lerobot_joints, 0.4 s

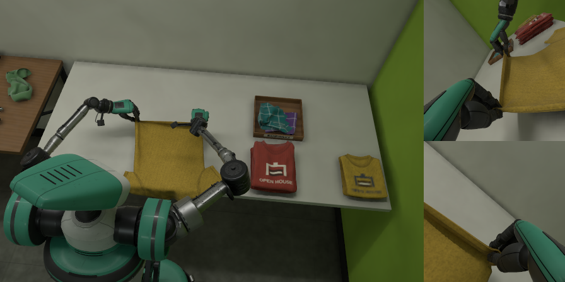R joints 107 52 -115 90 53 -35 58, 663 -242 900, 21 2 -98, 97 10 21, 0, tips 15 43 124, 22 53 127, 2 47 125, -13 47 122, -28 49 109. L joints 70 25 -55 60 101 -56 -57, 655 41 897, 13 -33 -94, -33 88 -35, 0, tips 18 -45 125, 22 -57 127, 5 -46 125, -13 -47 121, -27 -49 109. Torso joints 229. Base. Camera -366 -393 2262, 57 4 -82, 11 -99 2
{"right_j1.pos": 106.9, "right_j2.pos": 51.9, "right_j3.pos": -114.6, "right_j4.pos": 90.4, "right_j5.pos": 52.9, "right_j6.pos": -35.0, "right_j7.pos": 58.2, "right_grip.pos": 0, "right_thumb_x.pos": 14.8, "right_thumb_y.pos": 43.0, "right_thumb_z.pos": 124.2, "right_index_x.pos": 22.4, "right_index_y.pos": 53.5, "right_index_z.pos": 126.6, "right_middle_x.pos": 2.2, "right_middle_y.pos": 47.5, "right_middle_z.pos": 124.6, "right_ring_x.pos": -12.5, "right_ring_y.pos": 47.0, "right_ring_z.pos": 122.0, "right_little_x.pos": -27.6, "right_little_y.pos": 48.9, "right_little_z.pos": 109.4, "left_j1.pos": 69.9, "left_j2.pos": 24.5, "left_j3.pos": -54.5, "left_j4.pos": 59.6, "left_j5.pos": 101.3, "left_j6.pos": -55.7, "left_j7.pos": -56.7, "left_grip.pos": 0, "left_thumb_x.pos": 18.4, "left_thumb_y.pos": -45.4, "left_thumb_z.pos": 124.5, "left_index_x.pos": 21.7, "left_index_y.pos": -56.9, "left_index_z.pos": 127.3, "left_middle_x.pos": 5.0, "left_middle_y.pos": -46.1, "left_middle_z.pos": 125.2, "left_ring_x.pos": -12.9, "left_ring_y.pos": -47.2, "left_ring_z.pos": 121.2, "left_little_x.pos": -27.5, "left_little_y.pos": -49.3, "left_little_z.pos": 109.3, "t1.pos": 229.4, "forward.pos": 0.0, "left.pos": 0.0, "turn_left.pos": 0.0}

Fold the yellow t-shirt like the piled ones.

{"right_j1.pos": 106.6, "right_j2.pos": 52.8, "right_j3.pos": -113.8, "right_j4.pos": 94.2, "right_j5.pos": 49.8, "right_j6.pos": -37.4, "right_j7.pos": 61.5, "right_grip.pos": 0, "right_thumb_x.pos": 20.8, "right_thumb_y.pos": 81.2, "right_thumb_z.pos": 100.7, "right_index_x.pos": 18.2, "right_index_y.pos": 27.0, "right_index_z.pos": 114.1, "right_middle_x.pos": 4.7, "right_middle_y.pos": 38.8, "right_middle_z.pos": 119.1, "right_ring_x.pos": -12.5, "right_ring_y.pos": 47.9, "right_ring_z.pos": 122.0, "right_little_x.pos": -27.5, "right_little_y.pos": 48.8, "right_little_z.pos": 109.4, "left_j1.pos": 68.2, "left_j2.pos": 28.1, "left_j3.pos": -54.0, "left_j4.pos": 64.6, "left_j5.pos": 101.2, "left_j6.pos": -55.6, "left_j7.pos": -55.1, "left_grip.pos": 0, "left_thumb_x.pos": 20.6, "left_thumb_y.pos": -84.6, "left_thumb_z.pos": 100.9, "left_index_x.pos": 18.9, "left_index_y.pos": -29.0, "left_index_z.pos": 114.2, "left_middle_x.pos": 4.9, "left_middle_y.pos": -35.5, "left_middle_z.pos": 118.7, "left_ring_x.pos": -12.9, "left_ring_y.pos": -47.5, "left_ring_z.pos": 121.6, "left_little_x.pos": -27.5, "left_little_y.pos": -49.5, "left_little_z.pos": 109.3, "t1.pos": 229.4, "forward.pos": 10.3, "left.pos": -11.4, "turn_left.pos": 0.1}
